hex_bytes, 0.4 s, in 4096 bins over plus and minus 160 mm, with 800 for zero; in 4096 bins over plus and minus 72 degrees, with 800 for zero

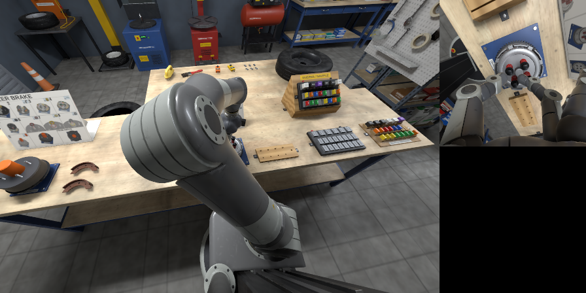R 46 597 463, 0 100 0, 23 0 97, 19, tips 0 -22 176, 30 125 157, 0 20 178, -30 124 158. Camera 745, 0 82 58, 100 0 0

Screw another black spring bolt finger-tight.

82C7A37FB80B80229FE08800800800800800800800800800800800800
